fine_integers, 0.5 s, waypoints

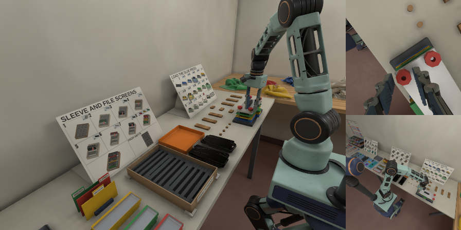R 301 -329 934, 1 0 -100, 95 -32 1, 38. Base. Camera 81 680 1360, 55 -71 -44, -80 -59 -5
30079,-32857,93436,25441,18340,50,3756,0,0,0

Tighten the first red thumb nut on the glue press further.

30104,-32854,93422,25593,18125,52,2056,3,9,0
